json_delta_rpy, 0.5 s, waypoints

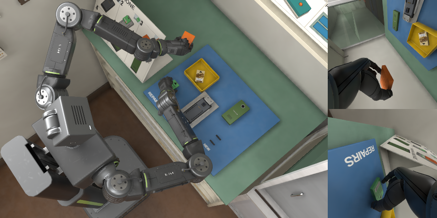R 519 48 27, 62 0 -79, 0 100 0, 35, tips 12 7 105, 12 71 106, 6 37 58, -8 34 51, -18 33 46. L 629 92 253, 85 31 -42, -34 94 0, 27, tips 12 -12 105, 13 -67 105, 6 -38 53, -9 -36 47, -18 -35 43. Base. Camera 157 -394 1448, 18 25 -95, 78 -62 -2

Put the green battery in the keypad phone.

{"right": {"position": {"x": 0.4, "y": -0.8, "z": 27.9}, "rotation": {"roll": 1.6, "pitch": 1.5, "yaw": -2.0}, "grip": 0.42, "thumb": {"thumb_x": 0.0, "thumb_y": 1.0, "thumb_z": 0.0}, "index": {"index_x": -0.1, "index_y": 0.8, "index_z": -0.1}, "middle": {"middle_x": 0.0, "middle_y": -0.1, "middle_z": 4.3}, "ring": {"ring_x": 0.0, "ring_y": 0.1, "ring_z": 3.0}, "little": {"little_x": 0.0, "little_y": 0.1, "little_z": 1.8}}, "left": {"position": {"x": 0.0, "y": 0.1, "z": 0.0}, "grip": 0.15, "thumb": {"thumb_x": 1.8, "thumb_y": -20.0, "thumb_z": -4.1}, "index": {"index_x": 1.2, "index_y": 19.0, "index_z": -3.1}, "middle": {"middle_x": 0.0, "middle_y": 0.0, "middle_z": -0.1}, "ring": {"ring_x": -0.3, "ring_y": 0.7, "ring_z": 0.3}, "little": {"little_x": 0.4, "little_y": 0.0, "little_z": 0.1}}, "base": {"forward": 0.1, "left": -0.1, "turn_left": 0.0}}
